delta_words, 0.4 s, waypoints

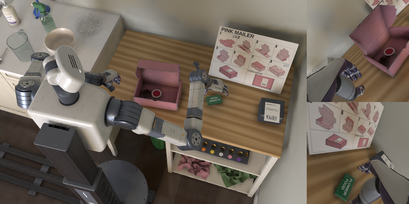R 228 1505 980, -1 100 -1, 98 1 21, 96, tips 15 -12 123, 21 105 125, 4 106 126, -12 107 122, -28 105 102. L -303 1435 1005, 6 99 9, -54 10 -84, 21, tips 15 -29 124, 21 -65 125, 4 -65 126, -13 -65 121, -28 -68 109. Base. Camera 2399, -6 85 52, 100 7 0

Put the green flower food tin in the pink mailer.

R right 5 down 47 away 3 cw 3 tipright 1t500500500i500501500m500500500l500500500 L right 0 open 1t500500501i499499501m500500500r500500500l500500500 B500500500
